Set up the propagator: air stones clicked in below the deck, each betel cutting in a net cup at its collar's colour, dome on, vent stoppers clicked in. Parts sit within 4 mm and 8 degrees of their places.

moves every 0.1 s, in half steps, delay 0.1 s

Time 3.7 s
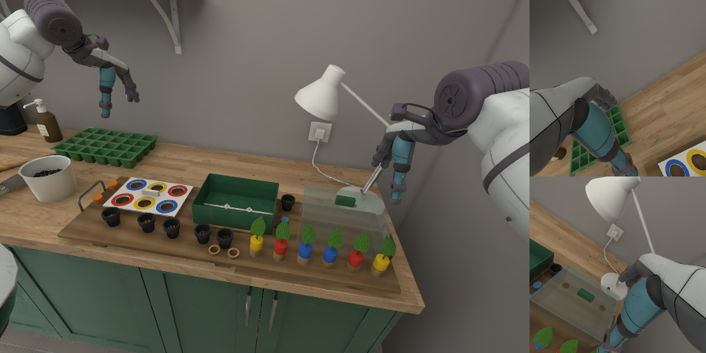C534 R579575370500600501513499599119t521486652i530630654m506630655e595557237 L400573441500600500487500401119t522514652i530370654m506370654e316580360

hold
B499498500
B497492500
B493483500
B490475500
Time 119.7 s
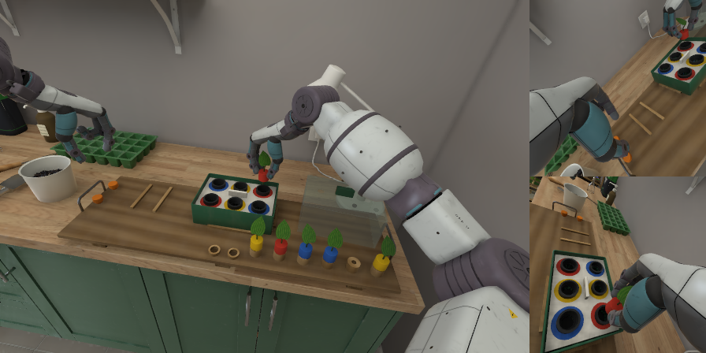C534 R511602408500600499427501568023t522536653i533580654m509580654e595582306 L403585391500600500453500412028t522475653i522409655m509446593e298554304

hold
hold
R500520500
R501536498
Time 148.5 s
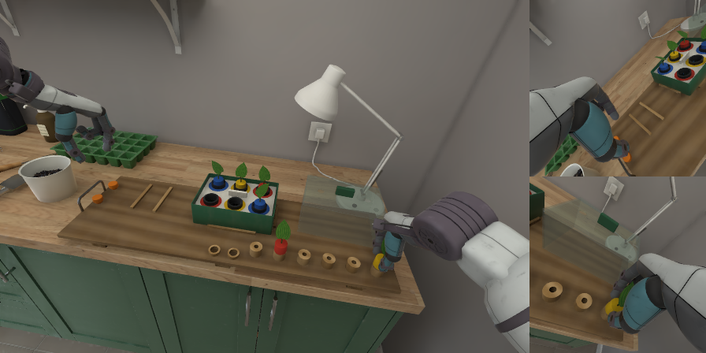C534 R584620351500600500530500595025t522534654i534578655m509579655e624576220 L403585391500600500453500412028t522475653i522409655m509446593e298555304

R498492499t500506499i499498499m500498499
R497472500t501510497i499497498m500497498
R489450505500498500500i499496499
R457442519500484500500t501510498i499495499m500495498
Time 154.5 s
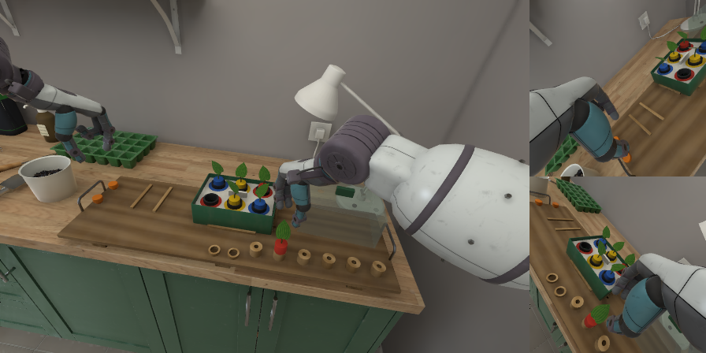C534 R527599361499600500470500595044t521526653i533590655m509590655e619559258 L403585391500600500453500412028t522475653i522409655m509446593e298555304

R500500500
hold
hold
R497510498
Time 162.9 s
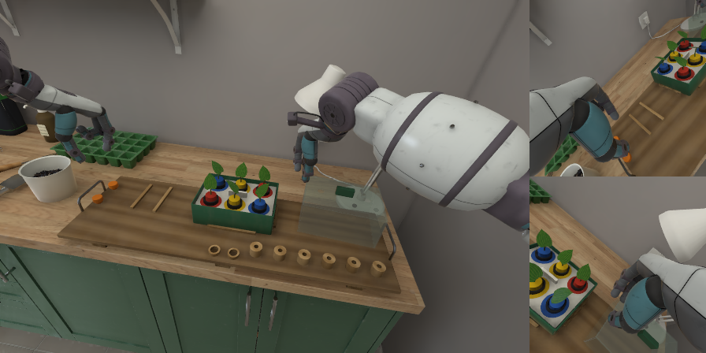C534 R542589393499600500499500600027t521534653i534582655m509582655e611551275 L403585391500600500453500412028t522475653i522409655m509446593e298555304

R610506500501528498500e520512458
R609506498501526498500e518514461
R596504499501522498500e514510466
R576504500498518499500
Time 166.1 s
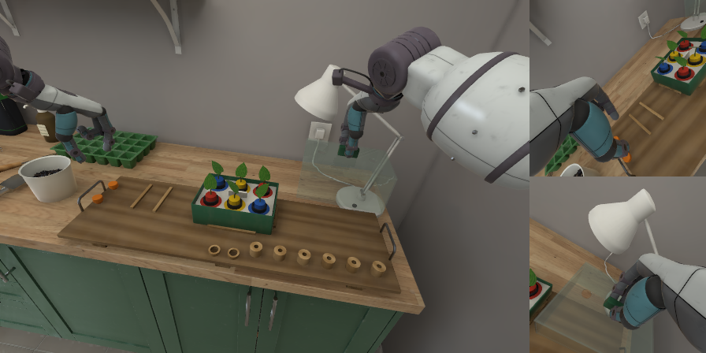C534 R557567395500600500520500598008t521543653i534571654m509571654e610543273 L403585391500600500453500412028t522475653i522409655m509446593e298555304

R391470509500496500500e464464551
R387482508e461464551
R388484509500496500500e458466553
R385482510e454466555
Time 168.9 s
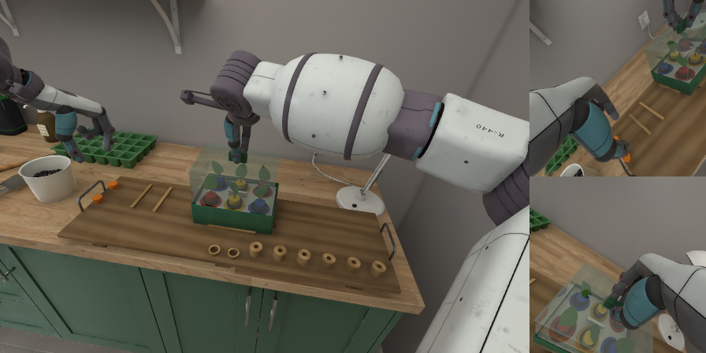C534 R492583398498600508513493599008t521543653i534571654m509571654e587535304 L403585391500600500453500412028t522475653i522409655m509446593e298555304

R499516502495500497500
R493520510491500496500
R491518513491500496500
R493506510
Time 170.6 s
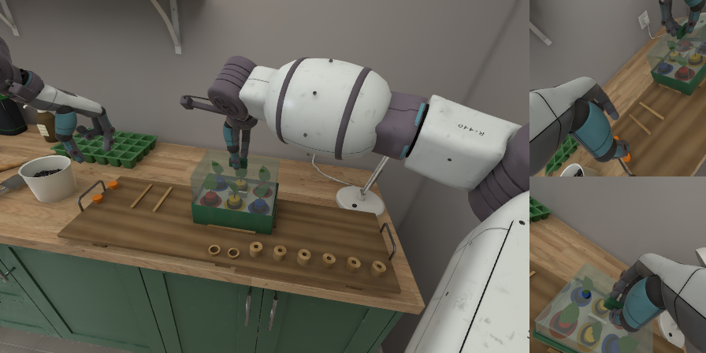C534 R491587400501600502513498599024t521535653i534580655m509580655e584535307 L403585391500600500453500412028t522475653i522409655m509446593e298555304

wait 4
Lt500501501i500497501m500500501
Lt500509502i501489502m499499511
Lt500522502i504477502m498482542
Lt500531499i506469499m499455556
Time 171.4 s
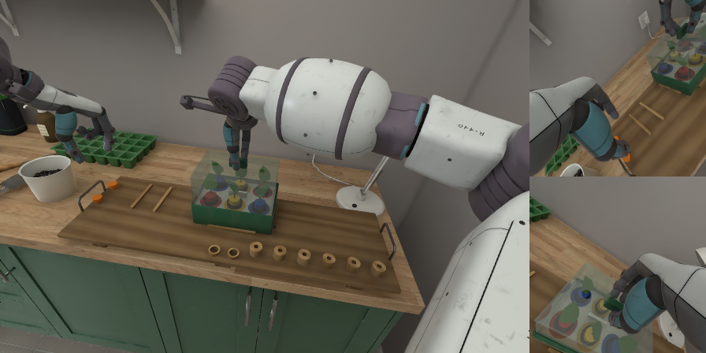C534 R491587400501600502513498599025t521535653i534581655m509581655e584535307 L403585391500600500453500412038t521481655i523400656m508446602e298555304

Lt500528497i510475497m501429543
Lm502450518
Lm502471501
Lm501488499
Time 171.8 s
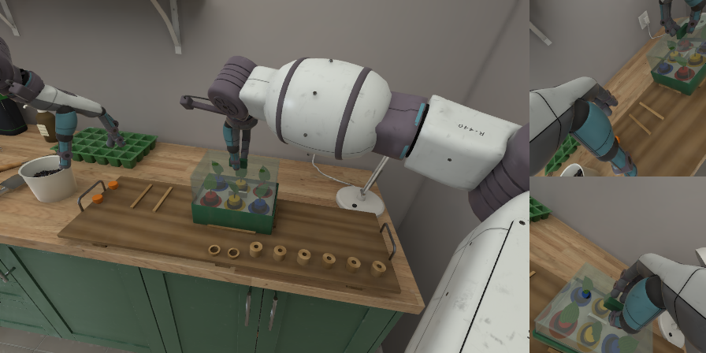C534 R491587400501600502513498599025t521535653i534581655m509581655e584535307 L403585391500600500453500412117t521513652i533371654m508379655e298555304

hold
R500498500 Lt500495501i500501500m500503500
R504476498e499482492 L495506507500498500500t500491501i500505500m500509500
R511452495 L491514513500496500500t500489501i500508500m500512500
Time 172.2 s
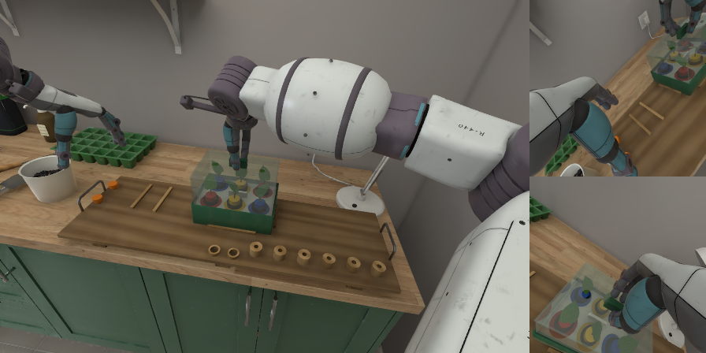C534 R491587400501600502513498599025t521535653i534581655m509581655e584534307 L403585391500600500453500412117t522510653i533372654m509373654e298555304

R542446483500496500500 L483522520500494500500t500489500i500509500m500511500
R575464470500490500500 L480526525500492500500t500489500i500509500m500511500
R603486462499488502500e574524423 L478530531500490500500t500489500i500510500m500511500
R609502460497488500500e575532418 L481534533502488501500t500490500i500510500m500511500
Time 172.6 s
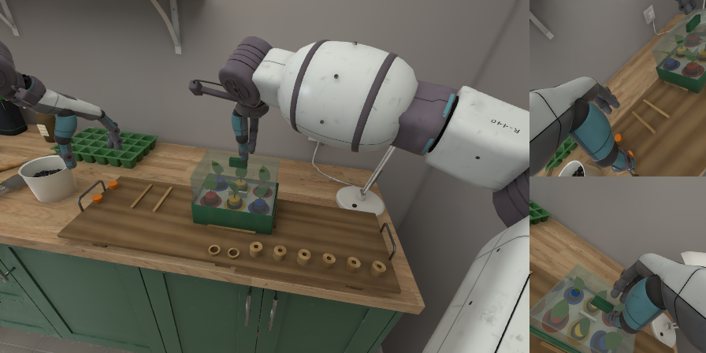C534 R501578396501600502508498600025t521535653i534581655m509581655e594535296 L399590396501600499457500410089t522496653i533384654m509388654e298557304

R606510460497488500500e572538416 L477538535502488501500t500489500i500510500m500510500
R601512461497488500500e567544415 L472538536500488500500t500489500i500510500m500510500
R601510461499488502500e561544413 L469536537500490500500t500490500i500511500m500511500
R602510459499486502500e554544413 L473536535500490500500t500491500i500511500m500511500
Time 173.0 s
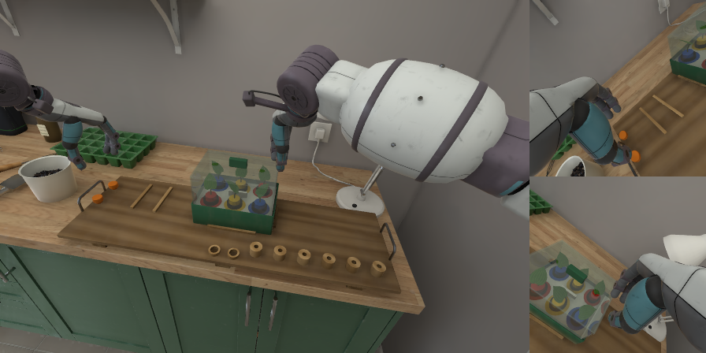C534 R524580387500600501500499600025t521535653i534581655m509581655e608544278 L395597403501600499465500406062t522482653i533398654m509402654e298559305

R605510459497486500500e548538411 L475536536502488501500t500491500i500511500m500510500
R606512460497488500500 L476538534502488501500t500492500i500510500m500504500
R605510462498488499500 L476532534502490501500t500498500i500504500m500503500
R603512462498488499500 L478530531500492500500t500498500i500504500
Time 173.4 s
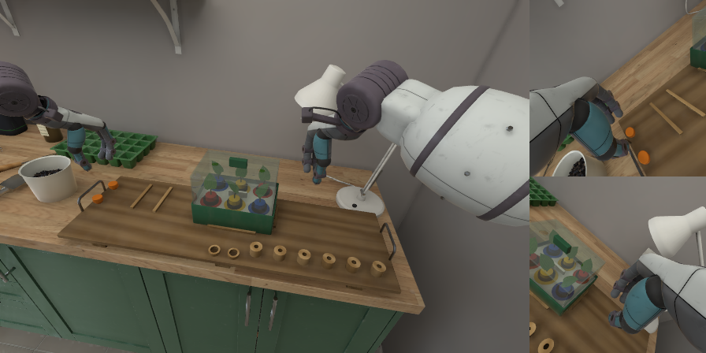C534 R545582379500600501490499600025t521535653i534581655m509581655e617553260 L389605411501600500473500404040t522472653i533412654m509412654e298561306

R601510461499488502500 L483526525500492500500i500501500m500502500
R601510461499488502500e520534426 L487522518t499500500i501500500m500501500
R590510466497490500500e515526437 L493510510502496501500t500499500i500499500
R574506471498492499500e509518453 Lt500496499i500502500m500501500
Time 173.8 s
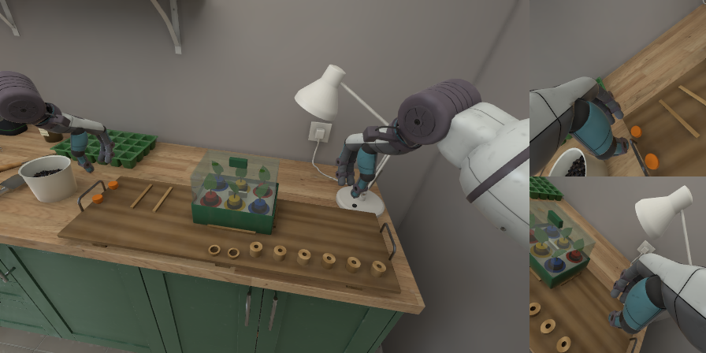C534 R566584371500600501482499598025t521535653i534581655m509581655e622560245 L386610415501600499477500403038t521472653i534413654m509414654e299562307

R542506483 Lt500499500i500499500m500499500
R513500495500498500500 Li500501500m500499500
hold
R499500502 L499502502
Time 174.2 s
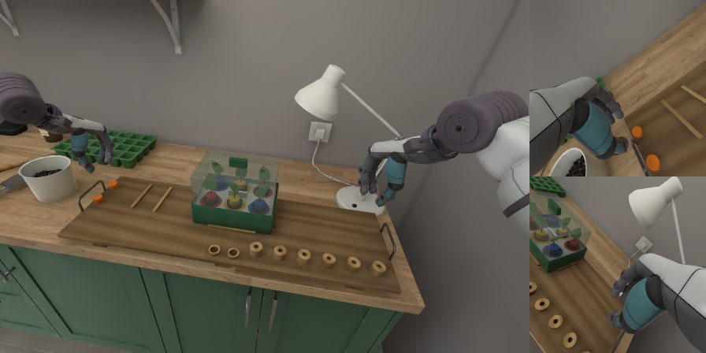C534 R574585368500600501479499598025t521535653i534581655m509581655e622562241 L386609415500600500478500403036t521470653i534413654m509414654e299562307

hold
hold
L512514504500490500500e509490511
L523532509500480500500
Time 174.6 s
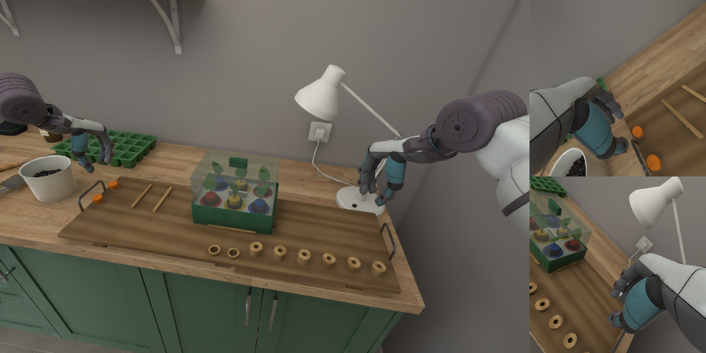C534 R574585368500600500479500598025t521535653i534581655m509581655e622562241 L386610416500600500478500402036t521471653i533414654m509414654e299562308

L528546512500474500500
L522554511500472500500
L513556506500474500500
L504556501502476501500
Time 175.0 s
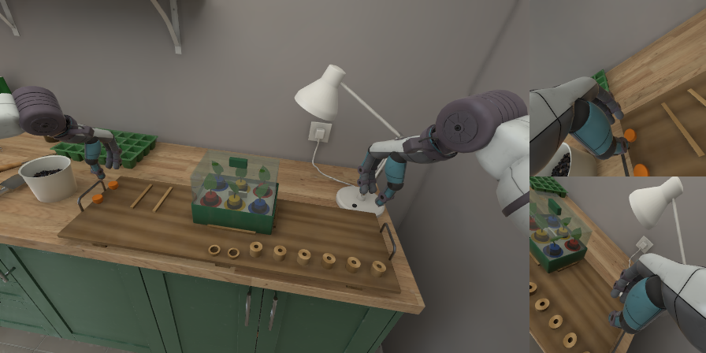C534 R574585368500600500479500598025t521535653i534581655m509581655e622562241 L391619418501600500496500400036t521471653i533414654m509413654e303563314

L501550498502484501500
L498540499t500498500m500501500
L500524500t500495500i500504500m500504500
L500512500t500495500e503498502
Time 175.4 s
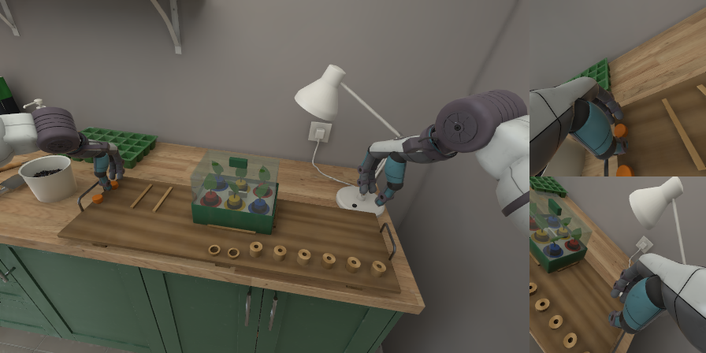C534 R574585368500600500479500598025t521535653i534581655m509581655e622562241 L391629418500600500506500400035t521469653i533414654m509414654e304566315

Lt500495500i500504500m500504500
Lt500496500i500504500m500504500
Lt500496500i500504500m500504500
Lt500496500i500504500m500504500
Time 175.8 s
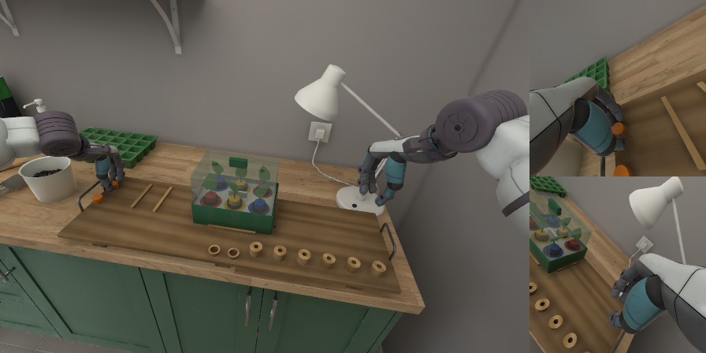C534 R574585368500600500479500598025t521535653i534581655m509581655e622562241 L391629418500600500506500400023t522463653i533420654m509420654e304565315

Lt500496500i500504500m500505500
L500498500t500501500i500504500m500499500
L500492500t500497499i500500499m500501499
L500472500t500493498i500501499m500502499
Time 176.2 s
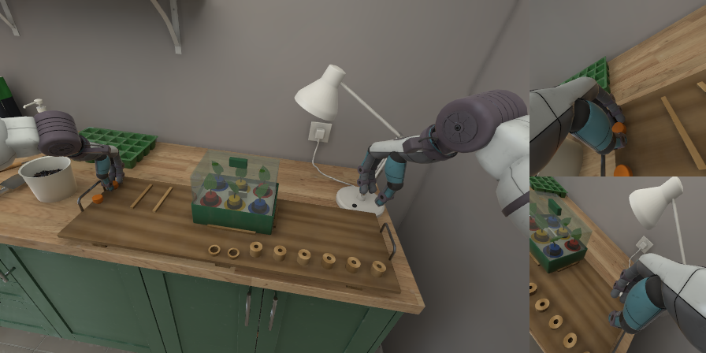C534 R574585368500600500479500598025t521535653i534581655m509581655e622562241 L391629418500600500506500400021t521463654i534423655m509421655e304565315

L503444500t501491498m500503499
L515414496500504500500t500493498e506470502
L532398493499510502500i499503500m500504499e513462509
L557404489499514502500e522456518
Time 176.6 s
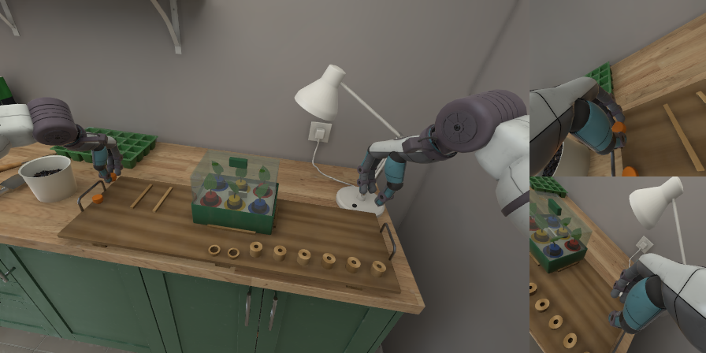C534 R573585368500600500479500598025t521535653i534581655m509581655e622562242 L393616417500600500504500400019t522461653i534422654m509421654e305560315

L581420486500518500500i499503499
L600442483500518500500
L609456481498520499500e548472546
L614466480498520499500e554468548
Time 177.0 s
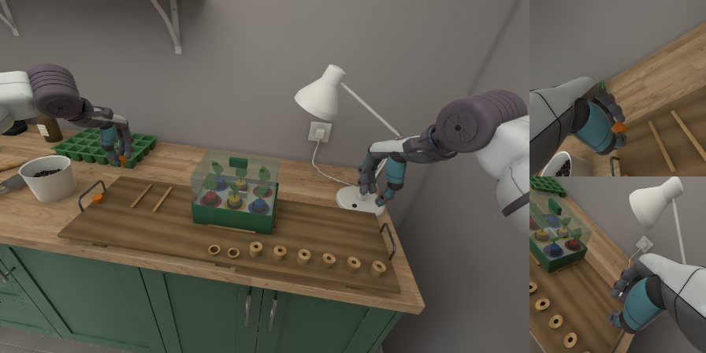C534 R574585368500600500479500598025t521535653i534581655m509581655e622562241 L410601414500600500492500400018t522461653i533422654m509421655e313553323

L614464480500518500500t501493498e557468548
L613466479500518500500e558472546
L613464479500520500500e560468543
L613466479500520500500i500503499m500504498
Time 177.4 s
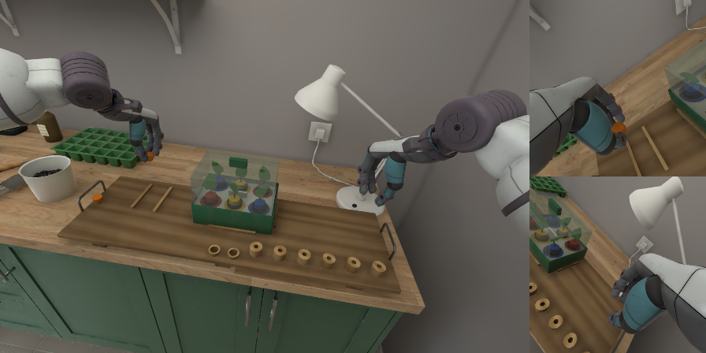C534 R574585368500600500479500598025t521535653i534581655m509581655e622562241 L433594410500600500478500402018t522461653i533422654m509421655e325546332

L611466481500518500500
L611466481498518499500e572474541
L611466481500518497500e574472537
L613464479501518498500e578472535
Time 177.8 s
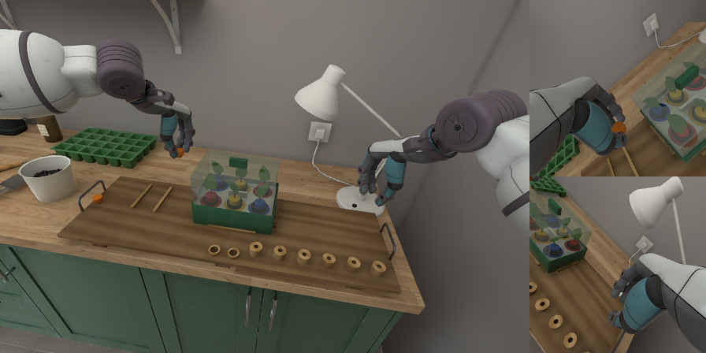C534 R574585368500600500479500598025t521535653i534581655m509581655e622562241 L456587406499600499465499406018t522461653i534422654m509422654e340540341

L613466479501520498500e579476534
L613464479500520500500e581476530
L613466479500520500500e585478528
L613466479501518498500e589480526
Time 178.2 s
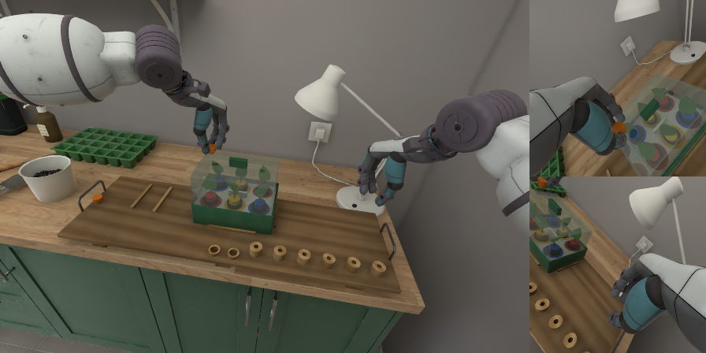C534 R574585368500600500479500598025t521535653i534581655m509581655e622562241 L479580401499600500453499412018t522461653i534422654m509422654e358535348

L613470479501518498500e589484523
L610492480501518498500e583494522
L600522483500518497500t500492498i499504499m499505498e577508523
L569548490
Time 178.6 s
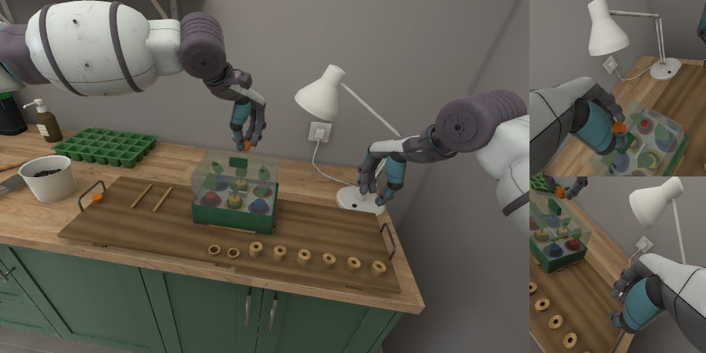C534 R574585368500600500479500598025t521535653i534581655m509581655e622562241 L502576397499600500442500419018t522461653i534422654m509422654e376534352

L532560496501504498500
L507546500
L500518500t500493499i500503500m500504499
Lt500494499i500502500m500503499
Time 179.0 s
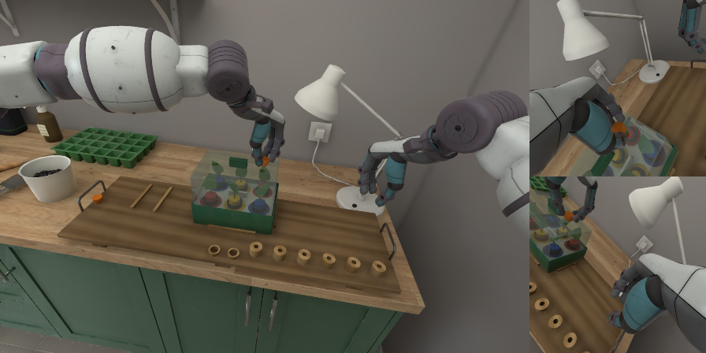C534 R574585368500600500479500598025t521535653i534581655m509581655e622562241 L509585396500600500439500421018t522461653i533423654m508422654e379538354

Lt500495499
L500502500
L496514499
L493522500
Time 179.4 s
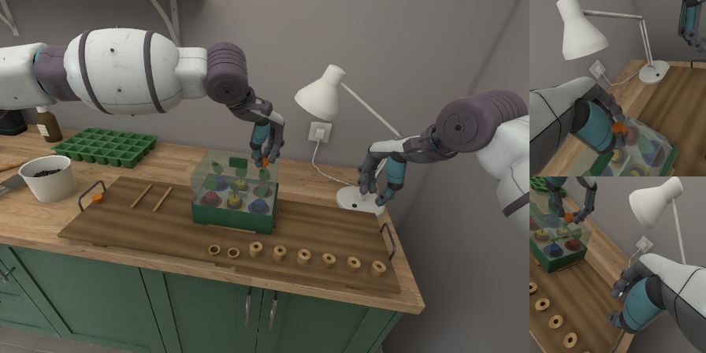C534 R574585368500600500479500598025t521535653i534581655m509581655e622562241 L509586396500600500439500421018t522461653i534422655m509422654e378538354

L494522501
L499512502t500496499m500502499
L502508501t500499500i500501500m500501500
L502506501t500501500i500499500m500499500
